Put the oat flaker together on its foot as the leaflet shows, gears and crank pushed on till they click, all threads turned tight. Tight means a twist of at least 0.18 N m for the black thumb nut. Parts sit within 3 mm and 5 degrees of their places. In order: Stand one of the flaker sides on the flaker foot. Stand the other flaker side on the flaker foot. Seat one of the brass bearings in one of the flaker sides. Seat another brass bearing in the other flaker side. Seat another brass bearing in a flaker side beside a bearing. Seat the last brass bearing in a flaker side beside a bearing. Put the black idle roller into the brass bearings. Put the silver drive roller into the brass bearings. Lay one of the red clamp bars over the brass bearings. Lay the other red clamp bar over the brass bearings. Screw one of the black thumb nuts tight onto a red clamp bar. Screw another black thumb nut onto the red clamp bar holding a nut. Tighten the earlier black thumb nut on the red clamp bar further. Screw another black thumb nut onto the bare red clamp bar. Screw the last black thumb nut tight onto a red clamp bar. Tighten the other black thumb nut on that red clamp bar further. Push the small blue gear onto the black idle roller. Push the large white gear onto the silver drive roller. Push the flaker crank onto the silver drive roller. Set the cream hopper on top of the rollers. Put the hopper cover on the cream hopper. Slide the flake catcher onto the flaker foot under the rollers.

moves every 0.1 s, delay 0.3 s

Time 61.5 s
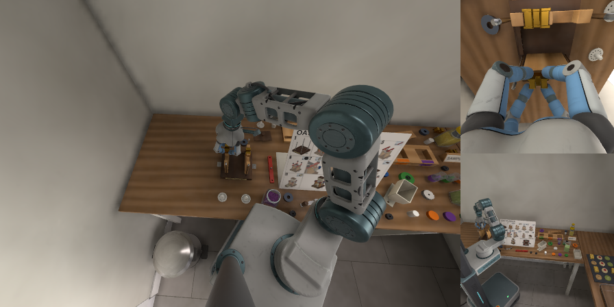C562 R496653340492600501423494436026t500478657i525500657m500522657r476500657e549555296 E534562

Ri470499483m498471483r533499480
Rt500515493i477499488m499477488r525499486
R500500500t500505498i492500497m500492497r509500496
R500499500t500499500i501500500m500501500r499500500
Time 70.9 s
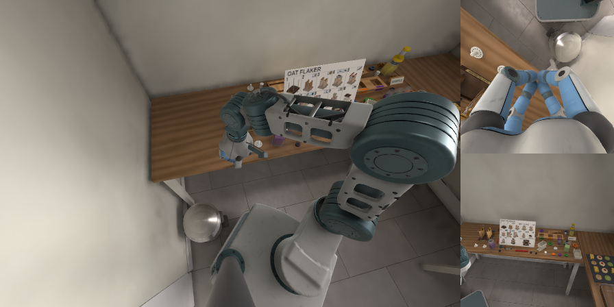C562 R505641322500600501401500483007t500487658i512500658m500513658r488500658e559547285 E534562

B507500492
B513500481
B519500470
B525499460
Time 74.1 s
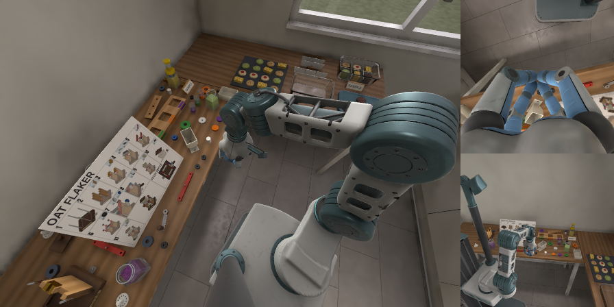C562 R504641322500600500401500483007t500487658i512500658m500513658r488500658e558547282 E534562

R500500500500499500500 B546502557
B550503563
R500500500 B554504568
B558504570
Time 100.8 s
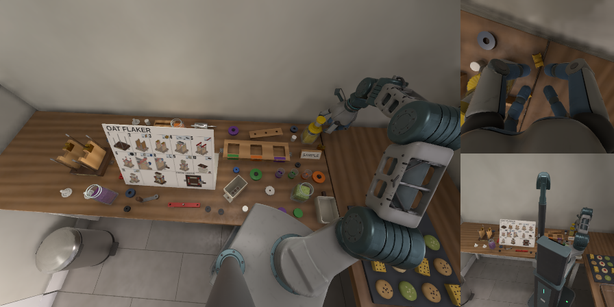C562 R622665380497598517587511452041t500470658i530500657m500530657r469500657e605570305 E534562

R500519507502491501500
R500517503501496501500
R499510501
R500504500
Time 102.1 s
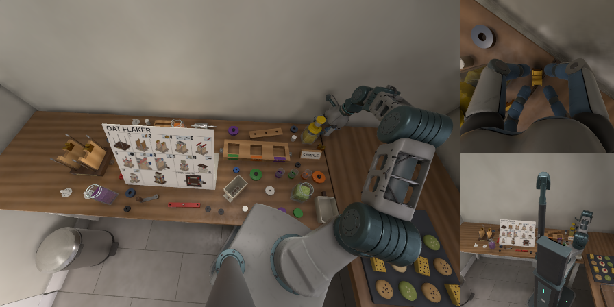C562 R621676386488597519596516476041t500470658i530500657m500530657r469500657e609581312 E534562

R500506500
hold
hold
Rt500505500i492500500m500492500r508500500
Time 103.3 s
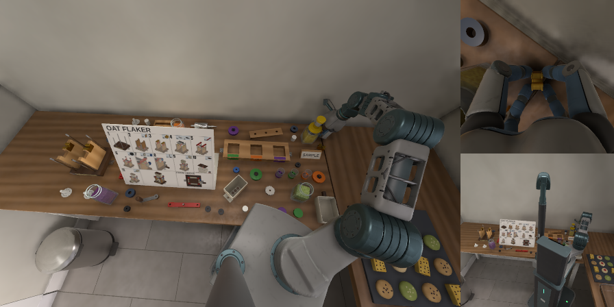C562 R621683385488597519596516477030t500475657i524500657m500524657r476500657e610585313 E534562

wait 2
R500496500
R500491500
R500481500
R500473500
R500464500
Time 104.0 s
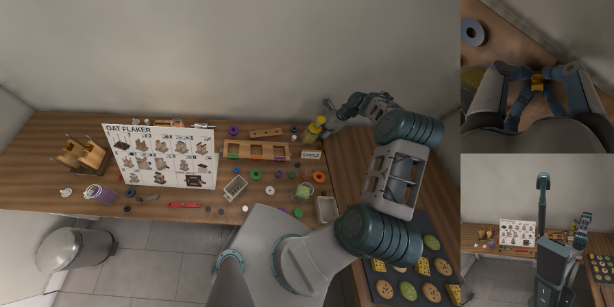C562 R621682385488597519596516477028t500477656i523500657m500523656r477500656e610585313 E534562

R500460500
R500462500
R500469500
R500480501
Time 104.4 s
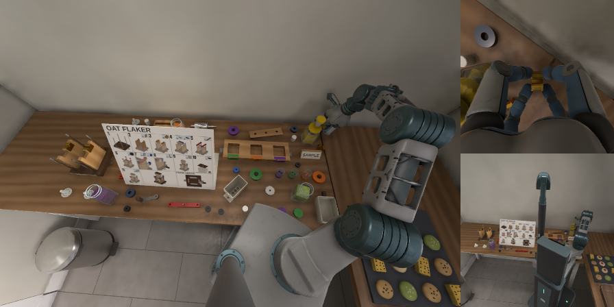C562 R621672385488597519596516477028t500477656i523500657m500523656r477500656e609579310 E534562

R500490501
R500497500
hold
hold
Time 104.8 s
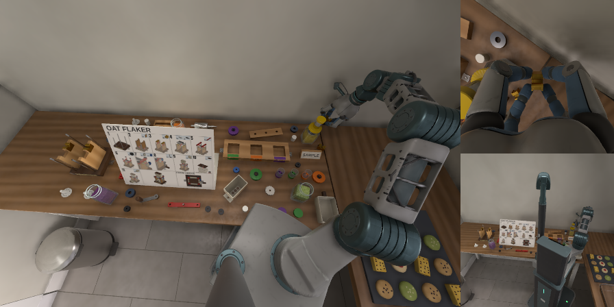C562 R621659385488597519596516477028t500477656i523500657m500523656r477500656e608573308 E534562

B499500498
B498500492
B496500482
B493500471
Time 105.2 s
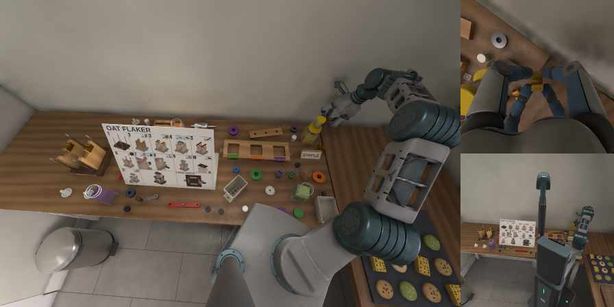C562 R621658385488597519596516477028t500477656i523500657m500523656r477500656e608573308 E534562

R502499499 B490500463
B488500456
R501500499 B486501448
B484501441
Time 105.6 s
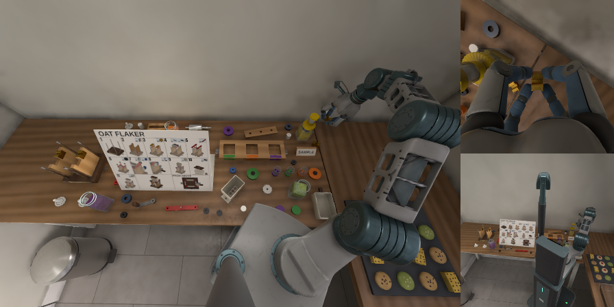C562 R621658385488597519596516477028t500477656i523500657m500523656r477500656e607573309 E534562

B483501436
R500499499t500518491i470501482r530501482 B482501432
B480501427
B479502424
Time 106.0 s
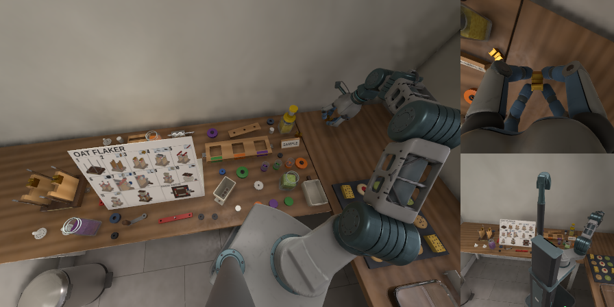C562 R622658385488597519596516477028t500477656i523500657m500523656r477500656e607573310 E534562

B479502422
B479502422
B479502422
B479502423
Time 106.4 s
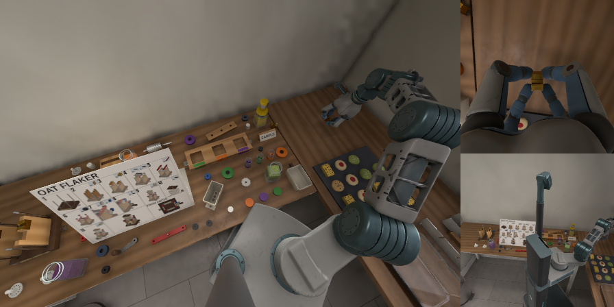C562 R622658385488597519596516477028t500477656i523500657m500523656r477500656e607573311 E534562

B479502426
B480502430
B482501434
B484501439
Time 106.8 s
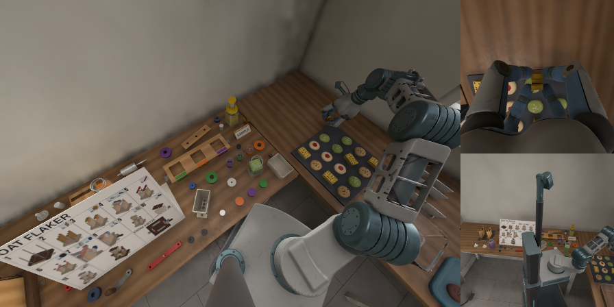C562 R622658385488597519596516477028t500477656i523500657m500523656r477500656e607573311 E534562

B485501444
B487501451
R499499500 B489501459
R499500501 B491501467
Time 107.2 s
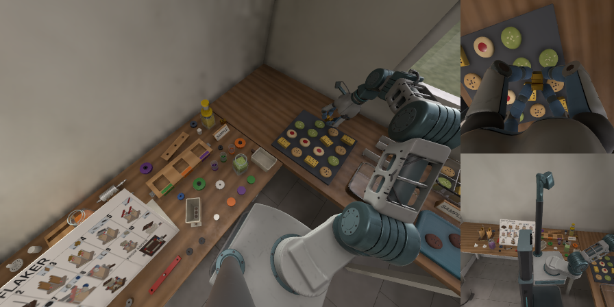C562 R622658385488597519596516477028t500477656i523500657m500523656r477500656e607573310 E534562

R499500501 B494501476
Ri470501482m499470482r530501482 B496501485
R498500501i470501482m499470482r530501482
Ri470501482m499470482r530501482 B495501499
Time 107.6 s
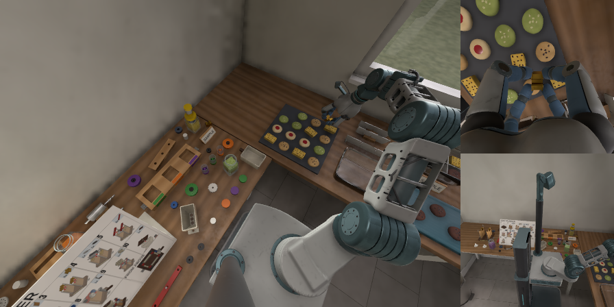C562 R621658385488597519596516477028t500477656i523500657m500523656r477500656e608573309 E534562

Ri470501482m499470482r530501482 B487501500
R500499499i470501482m499470482r530501482 B478501500
Ri470501482m499470482r530501482 B468500503
Ri470501482m499470482r530501482 B459500505
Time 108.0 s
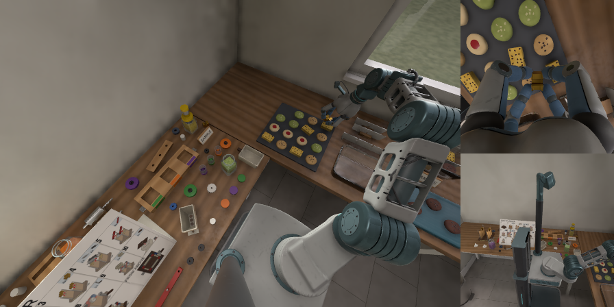C562 R621658385488597519596516477028t500476656i523500657m500523656r477500656e608573308 E534562

Ri470502482m499470482r530502482 B452500505
Ri470502482m499470482r530502482 B446500503
Ri470502482m499470482r530502482 B441500503
Ri470502482m499470482r530502482 B437500503
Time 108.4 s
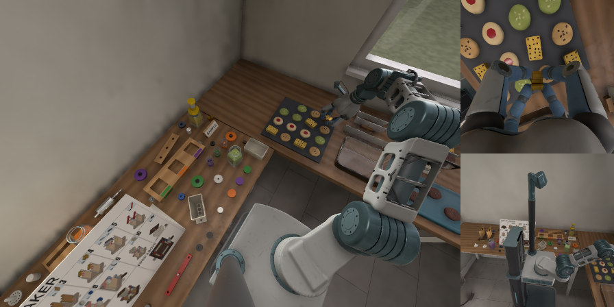C562 R621658385488597519596516477028t500476656i523500657m500523656r477500656e610573310 E534562

Rt500517492i470502482m499470482r530502482 B435499503
Ri470502482m499470482r530502482 B434499503
Ri470502482m499470482r530502482 B434499502
Ri470502482m499470482r530502482 B436499500
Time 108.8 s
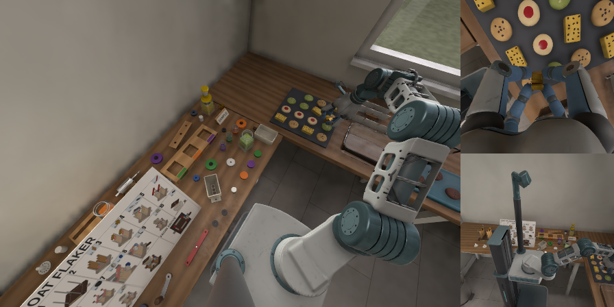C562 R621658385488597519596516477028t500476656i523500657m500523656r477500656e610573311 E534562

Ri470502482m499470482r530502482 B440499500
Ri470502482m499470482r530502482 B445500499
Ri470502482m499470482r530502482 B452500499
Ri470502482m499470482r530502482 B459500499
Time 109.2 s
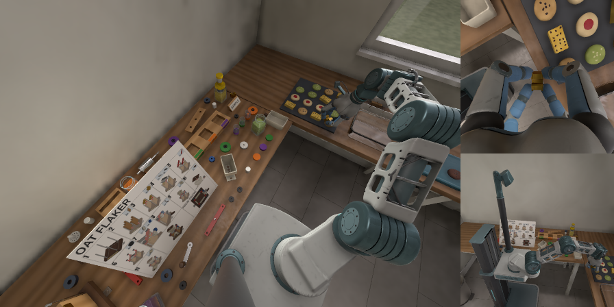C562 R621658386488597519596516477028t500476656i523500657m500523656r477500656e610573311 E534562

Ri470502482m499470482r530502482 B467500500
Ri470502482m499470482r530502482 B476500500
Ri470502482m499470482r530502482 B485500500
Ri470502482m499470482r530502482
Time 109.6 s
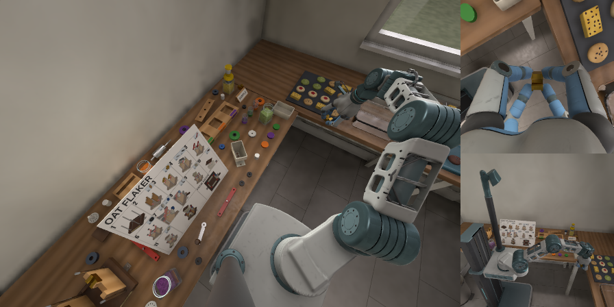C562 R621658385488597519596516477028t500476656i523500657m500523656r477500656e609573310 E534562

Ri470502482m499470482r530502482
Ri470502482m499470482r530502482
Ri470502482m499470482r530502482
Ri470502482m498470482r530502482
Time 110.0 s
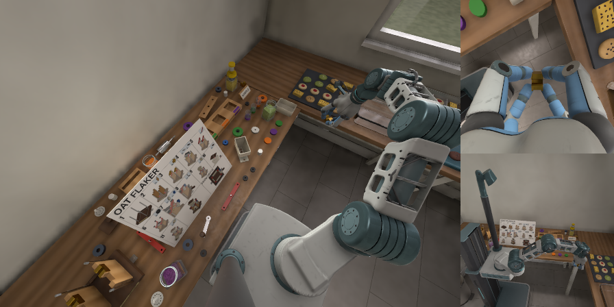C562 R621658386488597519596516477028t500476656i523500657m500523656r477500656e608573308 E534562

Ri470502482m498470482r530502482
Ri470502482m498470482r530502482
Ri470502482m498470482r530502482
Ri470502482m498470482r530502482
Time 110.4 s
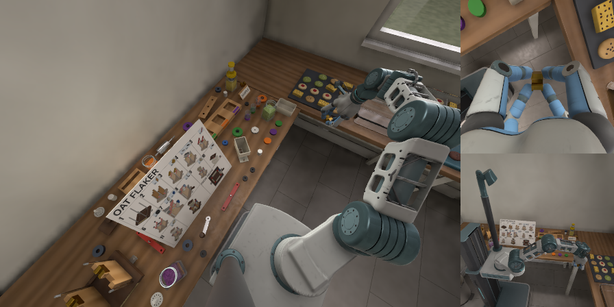C562 R621658385488597519596516477028t500476656i523500657m500523656r477500656e608573308 E534562

Ri470502482m498469482r530502482
Ri470502482m498469482r530502482
Ri470502482m498470482r530502482 E507500
Ri470502482m498470482r530502482 E524500
Ri470502482m498470482r530502482 E549499
Ri470502482m498470482r530502482 E578499
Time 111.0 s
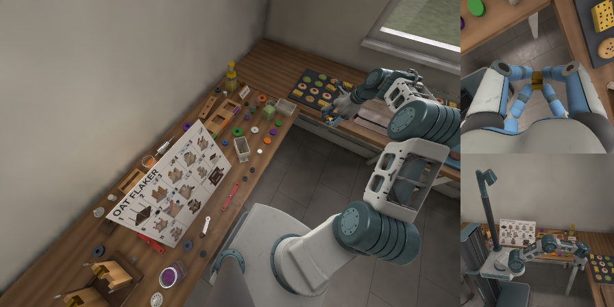C562 R621658385488597519596516477028t500476656i523500657m500523656r477500656e608573308 E534562

Ri470502481m498470481r530502481 E605498
Ri470502481m498470481r530502481 E628498
Ri470502482m498470482r530502482 E646497
Ri470502482m498470482r530502482 E658497
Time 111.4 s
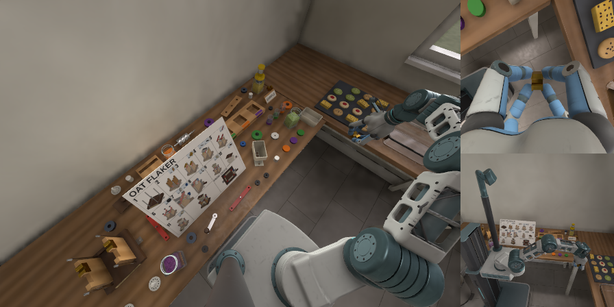C561 R653658352493597521588516455028t500476656i523500657m500523656r477500656e622573280 E548562

Ri470502482m498470482r530502482 E664497
Ri470502482m498470482r530502482 E663497
Ri470502482m498470482r530502482 E655497
Ri470502482m498470482r530502482 E641497
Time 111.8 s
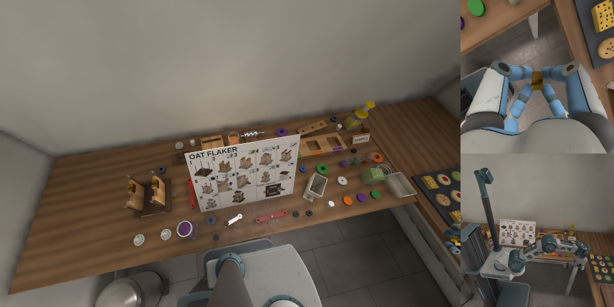C561 R693658236507597521543516411028t500476656i523500656m500523656r477500656e625573197 E585561

Ri470502482m498470482r530502482 E621498
Ri470502482m498470482r530502482 E597498
Ri470502482m498470482r530502482 E568499
Ri470502482m498470482r530502482 E539499
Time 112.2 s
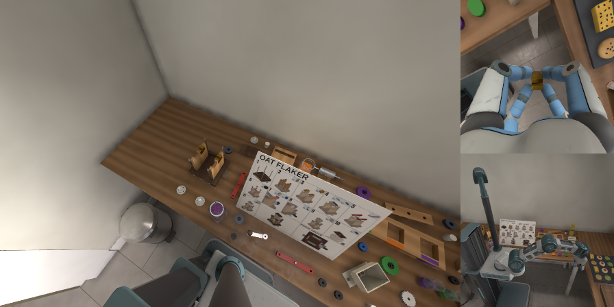C560 R651658114519597512478516404028t500476656i523500656m500523656r477500656e574574127 E624560

Ri470502482m498470482r530502482
Ri470502482m498470482r530502482
Ri470502482m498470482r530502482
Ri470502482m498470482r530502482
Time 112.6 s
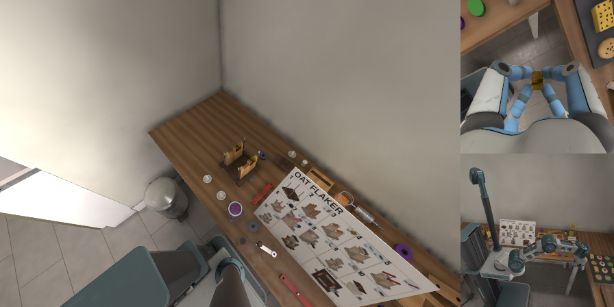C560 R610658075522597506451516414028t500476656i523500656m500523656r477500656e539574110 E640560

Ri470502482m498470482r530502482
Ri470502482m498470482r530502482
R500499500i470502482m498470482r530502482
R500495501i470502482m498470482r530502482
R499491503500499500500i470502482m498470482r530502482
R496487511499496500500i470502482m498470482r530502482
R493485520499491501500i470502482m498470482r530502482
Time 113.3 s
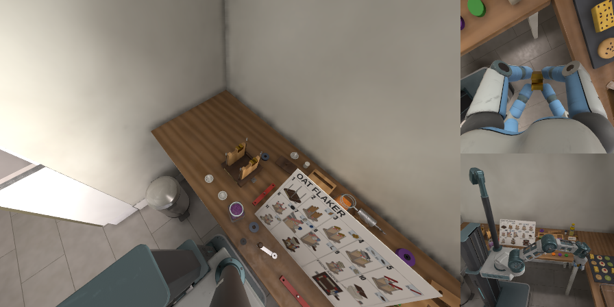C560 R608658074522597506450516415028t500476656i523500656m500523656r477500656e538574109 E641560

R488487533498486501500i470502482m498470482r531502482
R486490542498483502500i471502482m498470482r531502482
R484490547498482502500i471502482m498470482r531502482
R483491548498481502500i471502482m498470481r531502481
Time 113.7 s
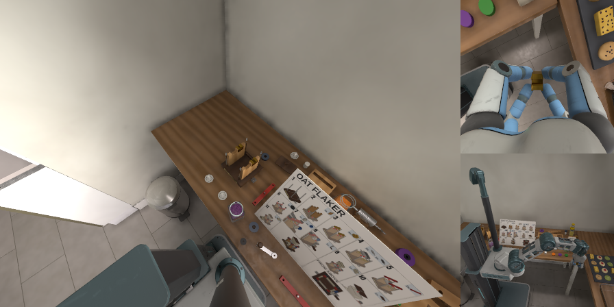C560 R607654079521598506456515412028t500476656i523500656m500523656r477500656e536570112 E641560

R483492548498480502500i471502482m498470481r531502481
R484491548498480502500i471502482m498470481r531502481
R484491548498481502500i471502482m498470481r531502481
R484491548498481502500i471502482m498470481r531502481e483489521
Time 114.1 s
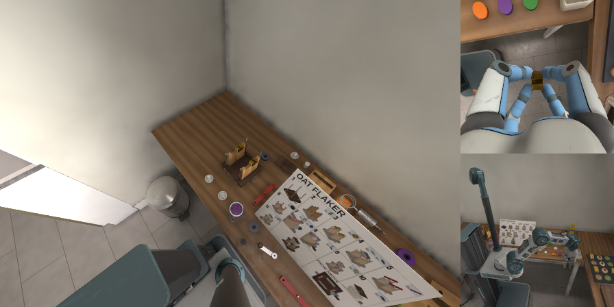C560 R600650098517598507480511403028t500476656i523500656m500523656r477500656e528560122 E641560

R484491548498481502500t500516493i471502482m498470482r531502481e484491520
R483492548498481503500i471502482m498470482r531502481
R484492548498481502500i471502482m498470481r531502481
R484491548498480502500i471502482m497470481r531502481
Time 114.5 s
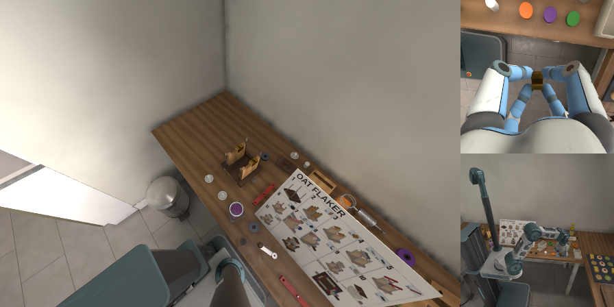C560 R593646118513599508508507401028t500476656i523500656m500523656r477500656e521554132 E641560

R484491548498480502500i471502482m497470481r531502481
R484491548498481502500i471502483m497470482r531502481
R484492548498481502500i471502483m497470482r531502481
R484491548498481502500i471502483m497470482r531502481
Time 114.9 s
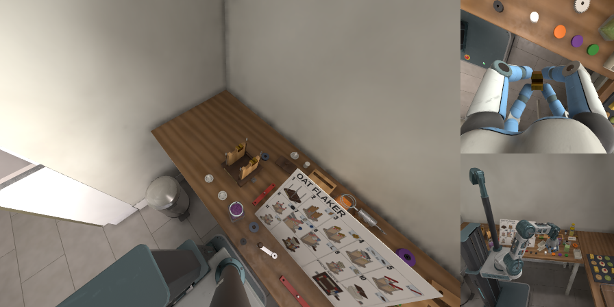C560 R585642139508599507536504407028t500476657i523500656m500523656r477500656e514549140 E641560

R484491548498481502500i471502483m497470482r531502481
R484492548499481502500i471502483m497470482r531502481
R484492548500481502500i471502483m497470482r531502481
R484491547501481503500i471502483m497470482r531502481
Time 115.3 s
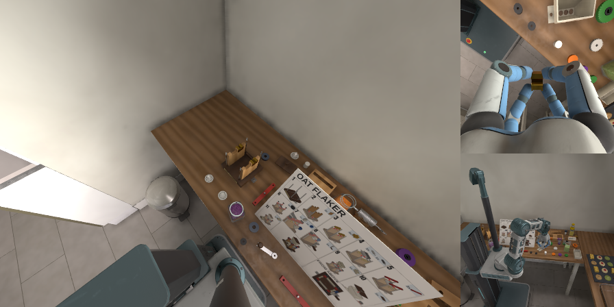C560 R578639159504600505561501421028t500476657i523500656m500523656r477500656e510546146 E641560

R484491548502480503500i471502483m497470482r531502481
R484492548502480502500i471502483m497470482r531502481
R484492548502481502500i471502483m497470482r531502481
R484491548502481502500i471502483m497470482r531502481
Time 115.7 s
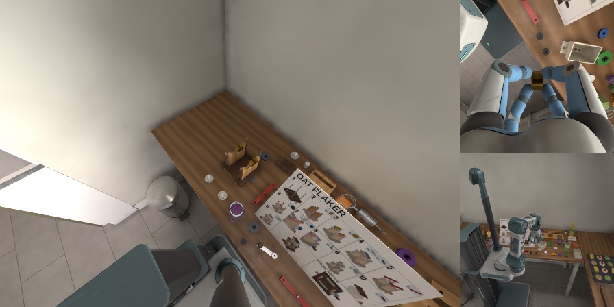C560 R571635179500600504581503441028t500476657i523500656m500523656r477500656e509545150 E641560

R484492548502481503500i471502483m497470482r531502481
R484492547502481502500i471502483m497470482r531502481
R484492547501481502500i471502483m497470482r531502481e515505521
R484491548501480502500i471502483m497470482r531502481
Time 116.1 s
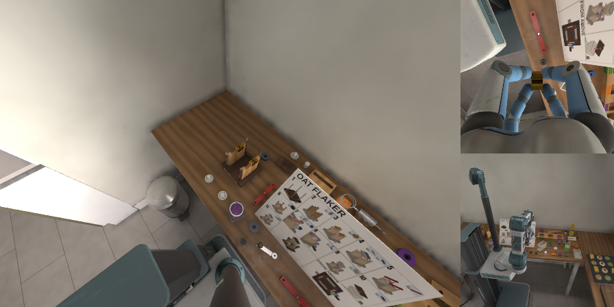C560 R564632200496600506594506467028t500476657i523500656m500523656r477500656e513545154 E641560

R483492548502480502500i471502483m497470482r531502481
R484492548502481503500i471502483m497470482r531502481
R484492547502481503500i471502483m497470482r531502481
R484492547502481502500i471502483m497470482r531502481
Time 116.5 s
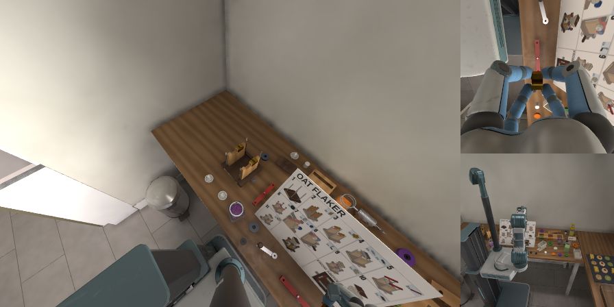C560 R557628221491599505599509495028t500476657i523500656m500523656r477500656e520547163 E641560

R484492548502481502500i472502483m497470482r531502481
R484492548502481502500i472502483m497470482r531502481
R484493549502481502500i472502483m497470482r531502481
R483494548502481503500i472502483m497470482r531502481
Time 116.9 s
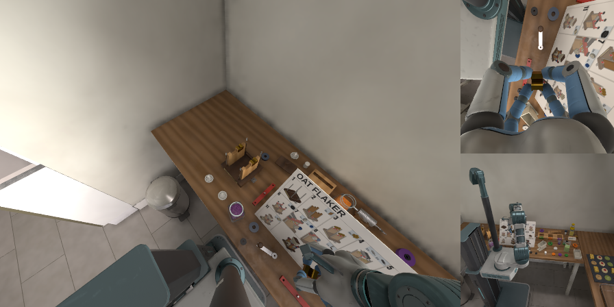C560 R550624241486599504596512524028t500476657i523500656m500523656r477500656e528549176 E641560

R483497548502481503500t499517492i472502483m497470482r531502481
R484501548503481503500t499517492i472502483m497470482r531502481
R483506547504481502500t499517492i472502483m497470482r531502481
R483512546505481502500t499517492i472502483m497470482r531502481
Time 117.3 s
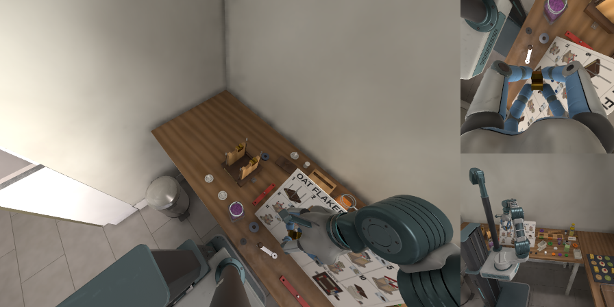C560 R543621261482598502585514550028t500476657i523500656m500523656r477500656e538552195 E641560

R484517544505481503500t499517492i472502483m497470482r531502481
R485520544505481503500t499517492i472502483m497470482r531502481
R485521544506481503500t499517492i472502483m497470482r531502481e504524544
R485521544506482502500t499517492i472502483m497470482r531502481
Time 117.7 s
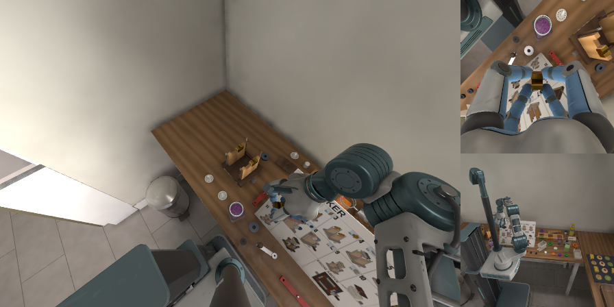C560 R536624281478598501567514573028t500476656i523500656m500523656r477500656e542556215 E641560

R485521543506482502500t499517492i472502483m497470482r531502481
R485522544505481503500t499517492i472502483m497470482r531502481
R485522544505481503500i472502484m497470482r531502481
R486522543505483502500i472502484m497470482r531502481
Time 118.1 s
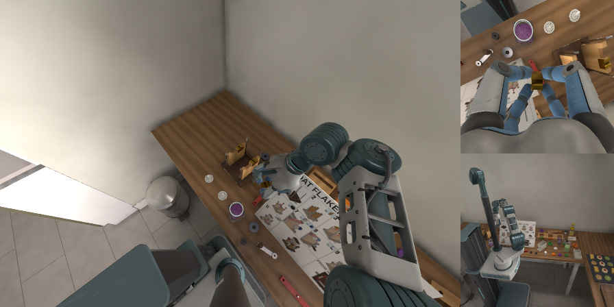C560 R529633300474596501544511589028t500476656i523500656m500523656r477500656e543565235 E641560

R488521536505486501500i472502484m497470482r531502481
R490520527504489501500i472502484m497470482r531502481
R495516515503494501500i472502484m496470482r531502481
R499511506502497500500i472502484m496470482r531502481
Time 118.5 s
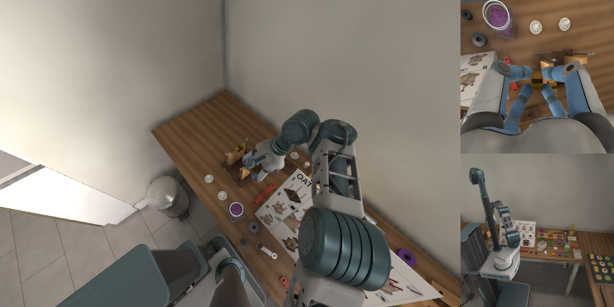C560 R523642318469595500517506598028t500476656i523500656m500523656r477500656e541574255 E641560

R501505501i472502484m496470482r531502481
Ri472502484m496470482r531502481
Ri472502484m496470482r531502481
Ri472502484m496470482r531502481
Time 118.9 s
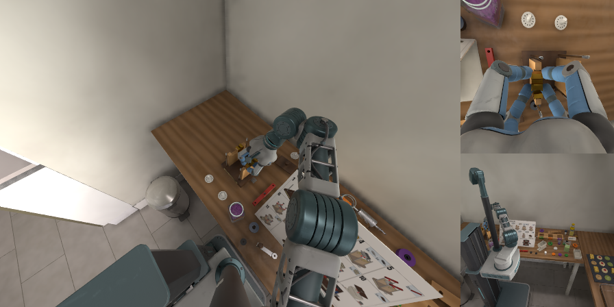C560 R520650326468595500506502600028t500476656i523500656m500523656r477500656e540581262 E641560

Ri472502484m496470482r531502481
Ri472502484m496470482r531502481
R499501500499500500500i472502484m496470482r531502481
R499503501498500499500i472502484m496470482r531502481
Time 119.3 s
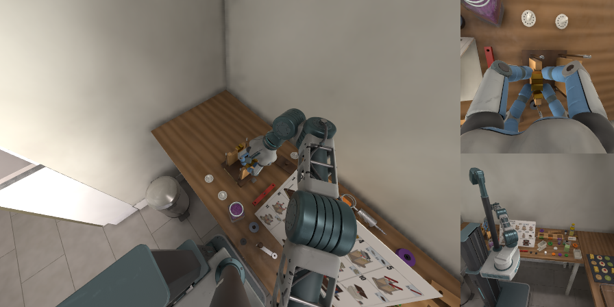C560 R520650326468595500506502600028t500476656i523500656m500523656r477500656e540581262 E641560

R498504503i472502484m496470482r531502481
R498504503i472502484m496470482r531502481
R498503502i472502484m496470482r531502481
R498503502i472502484m496470482r531502481
